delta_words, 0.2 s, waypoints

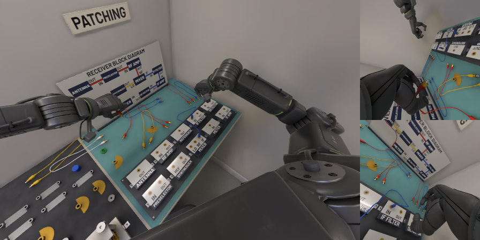R 102 400 445, 14 99 10, -60 0 80, 12, tips 15 22 91, 14 57 92, 5 37 62, -8 34 56, -18 32 50. L -235 374 339, -14 89 44, -75 19 -63, 1, tips 16 -28 90, 16 -47 90, 5 -38 53, -9 -36 47, -19 -35 43. Base. Head -22 51. Camera 1453, 0 78 63, 100 0 0

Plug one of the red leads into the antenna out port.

R right 0 open 1t500500500i500500500m500500500r500500500l500500500 L right 25 down 52 near 52 tipaway 7 cw 17 tipleft 9 close 1t502488494i503511493r500501500l500500500 B500500500
